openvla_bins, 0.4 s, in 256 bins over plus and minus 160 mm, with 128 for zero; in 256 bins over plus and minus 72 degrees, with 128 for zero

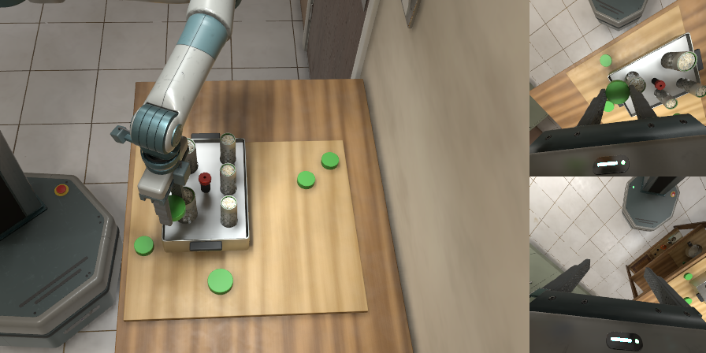R -656 181 956, -4 53 85, 73 -56 39, 128. L -188 61 1223, -3 54 84, 29 -80 53, 54. Base. Camera 1252, 4 -53 -85

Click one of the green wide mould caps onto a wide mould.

128 127 128 128 128 128 255 138 113 148 128 128 128 87 128 128 128
